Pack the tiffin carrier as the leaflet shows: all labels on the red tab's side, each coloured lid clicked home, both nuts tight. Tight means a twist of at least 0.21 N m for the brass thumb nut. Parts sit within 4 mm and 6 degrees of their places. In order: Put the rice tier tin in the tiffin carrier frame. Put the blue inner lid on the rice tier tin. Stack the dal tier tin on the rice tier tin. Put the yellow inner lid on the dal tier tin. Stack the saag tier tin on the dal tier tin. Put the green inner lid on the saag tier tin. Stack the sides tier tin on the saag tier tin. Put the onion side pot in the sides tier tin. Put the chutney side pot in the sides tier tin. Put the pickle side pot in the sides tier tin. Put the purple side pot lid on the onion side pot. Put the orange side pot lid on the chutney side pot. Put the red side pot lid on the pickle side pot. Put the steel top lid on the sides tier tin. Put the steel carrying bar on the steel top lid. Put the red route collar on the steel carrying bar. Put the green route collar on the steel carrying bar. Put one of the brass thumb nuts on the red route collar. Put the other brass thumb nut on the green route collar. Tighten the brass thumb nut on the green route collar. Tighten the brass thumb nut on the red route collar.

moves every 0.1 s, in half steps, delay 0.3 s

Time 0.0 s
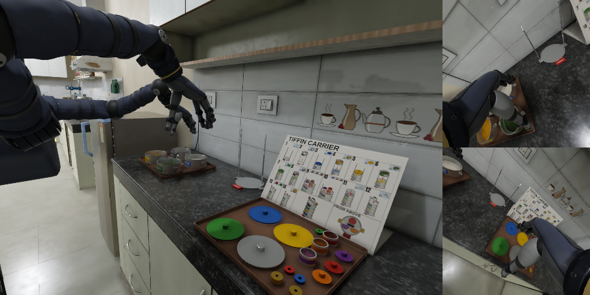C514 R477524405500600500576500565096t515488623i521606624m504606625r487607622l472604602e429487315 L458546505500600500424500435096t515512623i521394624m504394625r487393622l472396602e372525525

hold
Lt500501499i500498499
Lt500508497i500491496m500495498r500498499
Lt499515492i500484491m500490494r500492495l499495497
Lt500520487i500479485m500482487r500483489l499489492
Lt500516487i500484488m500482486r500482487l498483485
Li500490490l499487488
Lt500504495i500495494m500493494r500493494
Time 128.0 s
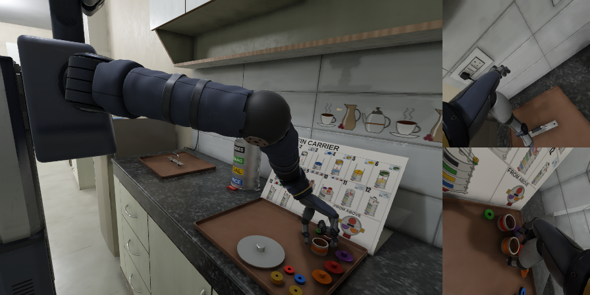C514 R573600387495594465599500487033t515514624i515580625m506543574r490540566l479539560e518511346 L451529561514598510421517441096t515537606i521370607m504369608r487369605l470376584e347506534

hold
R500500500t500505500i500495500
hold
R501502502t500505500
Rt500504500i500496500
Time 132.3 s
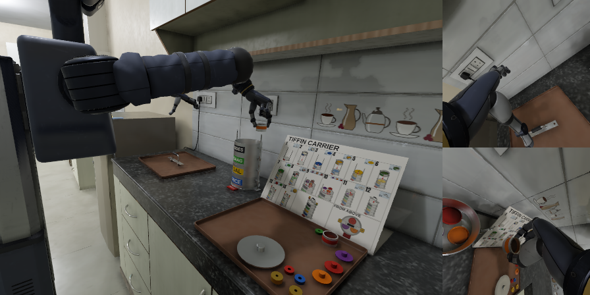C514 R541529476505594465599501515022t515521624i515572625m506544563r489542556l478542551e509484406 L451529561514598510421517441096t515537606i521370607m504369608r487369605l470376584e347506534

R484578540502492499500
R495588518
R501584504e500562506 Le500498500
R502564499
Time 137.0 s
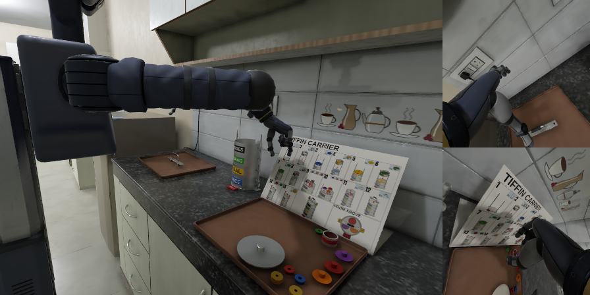C514 R559554448504594466599500512031t515515624i515578625m506544574r490540566l479539560e520500381 L451529561514599510421517441096t515537606i521370607m504369608r487369605l470376584e347506534

R543558417500504500500
R543560415500504500500e496518443
R543560415500506500500e494514448
R543560417e494516456 Le498504501
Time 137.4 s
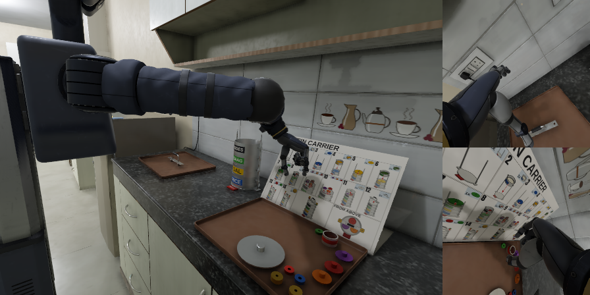C514 R568566430503594466600500508031t515515624i515578625m506544574r490540566l479539560e521505367 L451529561514598510421517441096t515537606i521370607m504369608r487369605l470376584e347506534

R542562420500504500500
R539560425500506500500
R533552434501506498500
R524542452501504498500
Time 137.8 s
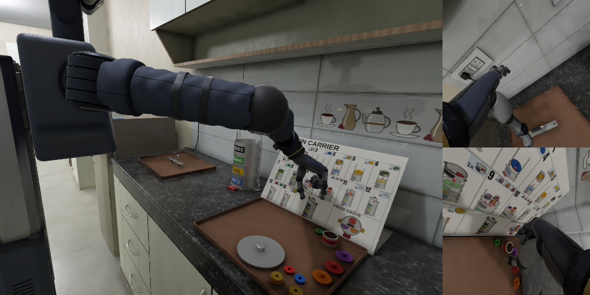C514 R577579412501594465600500505031t515515624i515578625m506544574r490540566l479539560e520509356 L451529561514598510421517441096t515537606i521370607m504369608r487369605l470376584e347505534

R513528471
R507514488500502500500
R501506496
R500502500
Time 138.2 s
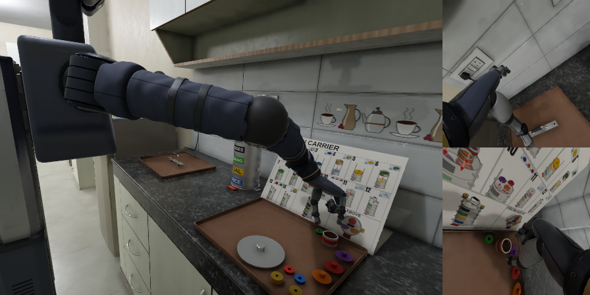C514 R584591398500594466600500501031t515515624i515578625m506544574r490540566l479539560e518514351 L451529561514598510421517441096t515537606i521370607m504369608r487369605l470376584e347506534

hold
hold
hold
R500516500t500499500i500502500
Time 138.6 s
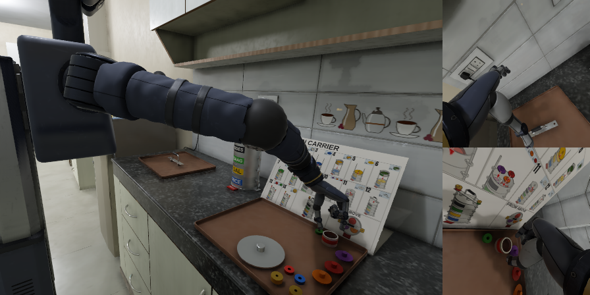C514 R585593396500594466600500500031t515515624i515578625m506544574r490540566l479539560e518515351 L451529561514598510421517441096t515537606i521370607m504369608r487369605l470376584e347506534

R502530499
R502534499
R500528500
R501516502
R500508500
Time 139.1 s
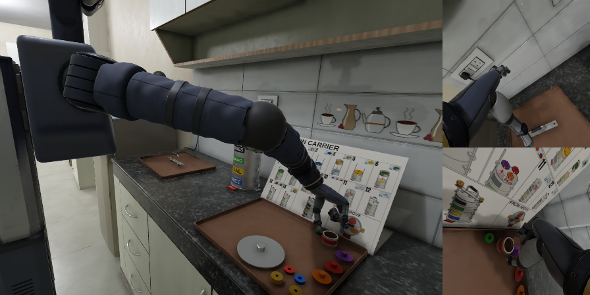C514 R585596396500594466600500500032t515515624i515580625m506544574r490540566l479539560e518516352 L451529561514598510421517441096t515537606i521370607m504369608r487369605l470376584e347506534

hold
hold
hold
R500500500t500505500i500495500
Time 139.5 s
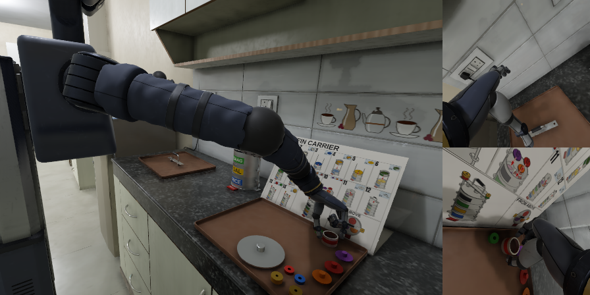C514 R585600396500594466600500500033t515514624i515580625m506544574r490540566l479539560e518519353 L451529561514598510421517441096t515537606i521370607m504369608r487369605l470376584e347506534

R500502500
Rt500505500i500495500
Rt500504500i500494500
Rt500504500
Rt500504500i500497500
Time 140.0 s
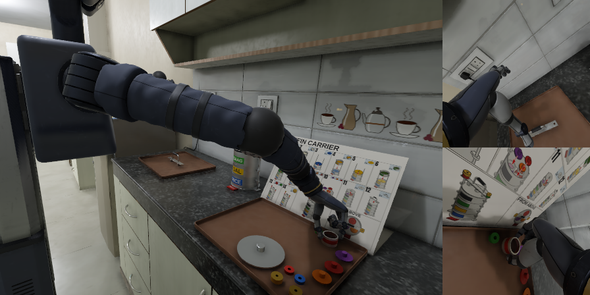C514 R585601396500594466600500500027t515518624i515576625m506544574r490540566l479539560e518519353 L451529561514598510421517441096t515537606i521370607m504369608r487369605l470376584e347506534

Ri501496499l500500499
Rt501507498i501491498m500500497r500501498l500500497
Rt501508498r500500497
Rt501510498i501490498m500500497r500500497l501500497
Ri501491499m500500497r500500497l501501498
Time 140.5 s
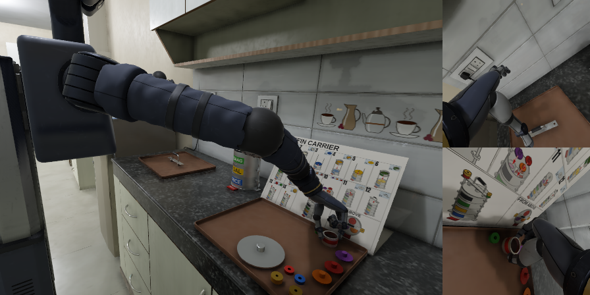C514 R585601396500594466600500500023t515520625i515573625m506544574r490540566l479539559e518519353 L451529561514598510421517441096t515537606i521370607m504369608r487369605l470376584e347506534

Rm500500497r500500497l501501498
Rm500500497r500500497l500500498
Rm500500497r500500497l500500498
R500496500
R500484500m500500497r500501497l500501498e504486499
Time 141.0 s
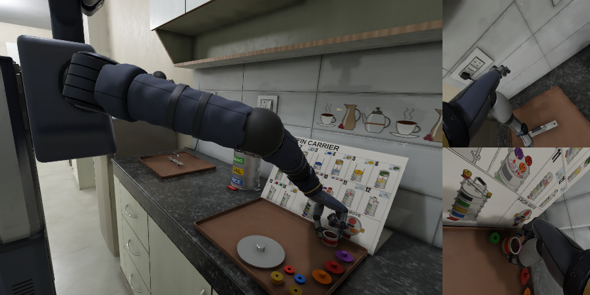C514 R585601396500594466600500500022t515521624i515572626m507544569r490540561l479540555e518519353 L451529561514598510421517441096t515537606i521370607m504369608r487369605l470376584e347506534

R498466501
R497446503500492500500
R493432512500482500500m500501498r500501499l500501499
R489428526500474500500
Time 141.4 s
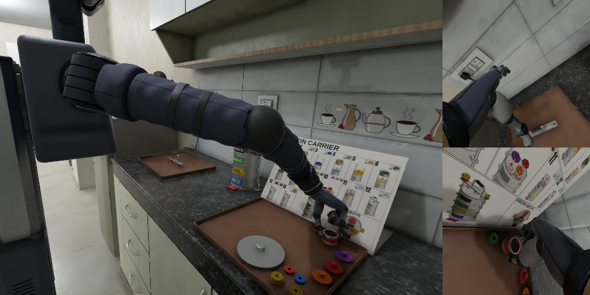C514 R585598396500594466600500500022t515521624i515572626m507544565r490541558l479541553e518518353 L451529561514598510421517441096t515537606i521370607m504369608r487369605l470376584e347506534

R482432540500466500500
R475436553500462500500r499501499
R473436560500462500500e503468495
R470436564500464500500
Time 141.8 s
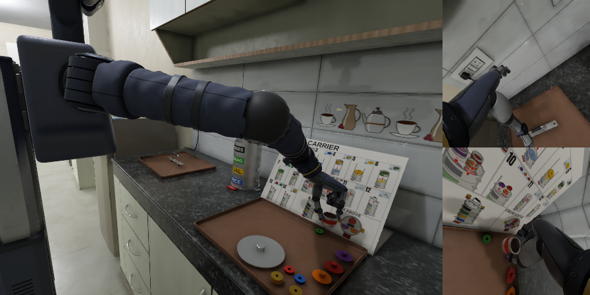C514 R583585400505594466599500515023t515521624i515572626m507545563r490542557l478542551e518512348 L451529561514598510421517441096t515537606i521370607m504369608r487369605l470376584e347506534

R470438569501464502500
R468440571501462502500
R469442573500462500500
R467444576500464500500
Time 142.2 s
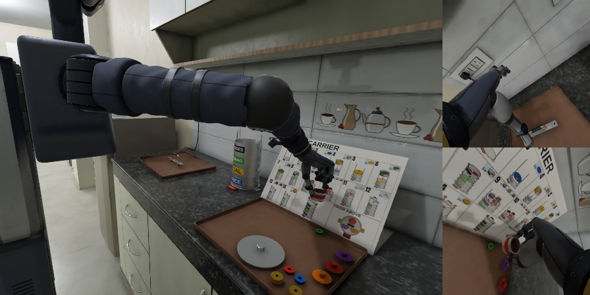C514 R578571413515594469591499541023t515521624i515572626m507545563r490542556l478542551e518505345 L451529561514598510421517441096t515537606i521370607m504369608r487369605l470376584e347506534

R468444578500464500500
R466446578500462500500e506476529 Le500500500
R465446576500462500500e505472534
R466448578501464502500
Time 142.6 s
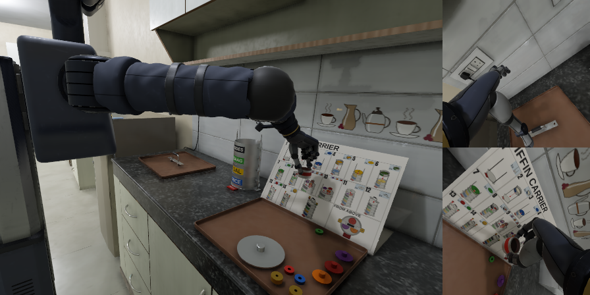C514 R572559429523594474576500564023t515521624i515572626m507545563r490542556l478542551e519502349 L451529561514598510421517441096t515537606i521370607m504369608r487369605l470376584e347506534

R466452578501464502500
R466454578500462500500
R468456578500462500500
R468458578502464499500
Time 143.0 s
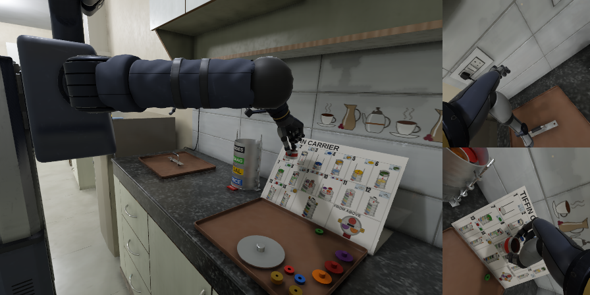C514 R565547446529594480556500583023t515521624i515572626m507545563r490542556l478542551e520497356 L451529561514598510421517441096t515537606i521370607m504369608r487369605l470376584e347506534

R466460578502464499500e499486548
R465464576500462500500e497482555
R467468576501462502500
R469474575501464502500
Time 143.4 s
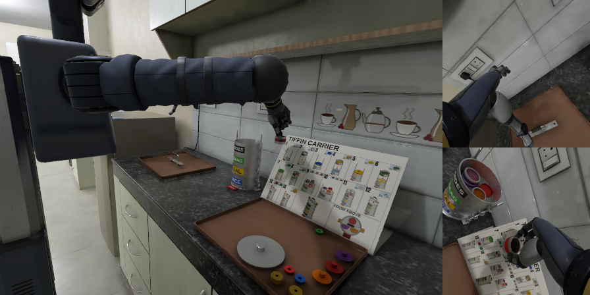C514 R558538464533594489531500595023t515521624i515572626m507545563r490542556l478542551e521494366 L451529561514598510421517441096t515537606i521370607m504369608r487369605l470376584e347506534

R469474575502464499500
R469482573502462499500
R470486569500462500500
R471494566500462500500
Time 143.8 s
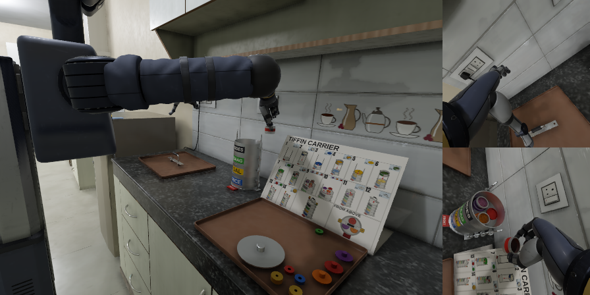C514 R551532480534594498504500600023t515521624i515572626m507545563r490542556l478542551e520492378 L451529561514598510421517441096t515537606i521370607m504369608r487369605l470376584e347506534

R472502564502462499500
R477516558502464499500
R479532552500464500500
R484552540500464500500
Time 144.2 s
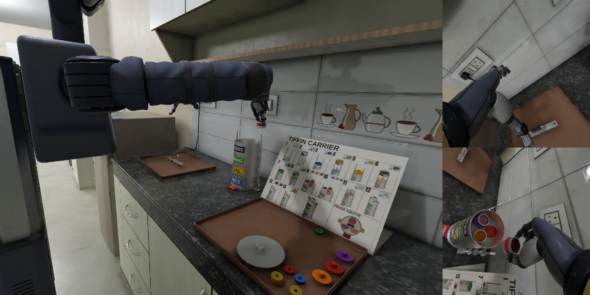C514 R545530496533594508476500597023t515521624i515572626m507545563r490542556l478542551e517493392 L451529561514598510421517441096t515537606i521370607m504369608r487369605l470376584e347506534

R489570528499466498500e475536544
R496580516501480498500e486536523
R497580505
R499562498
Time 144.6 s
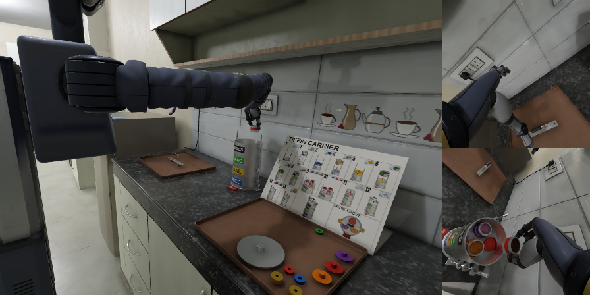C514 R540538506530594516452500587023t515521624i515572626m507545563r490542556l478542551e511499405 L451529561514598510421517441096t515537606i521370607m504369608r487369605l470376584e347506534

R499540498
R500520500500500500500
hold
hold
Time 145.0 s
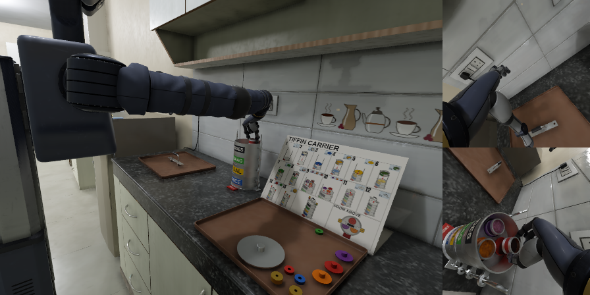C514 R540553508529594519447500585023t515521624i515572626m507545563r490542556l478542551e509507408 L451529561514598510421517441096t515537606i521370607m504369608r487369605l470376584e347506534

R500500500
hold
hold
hold
R501504498
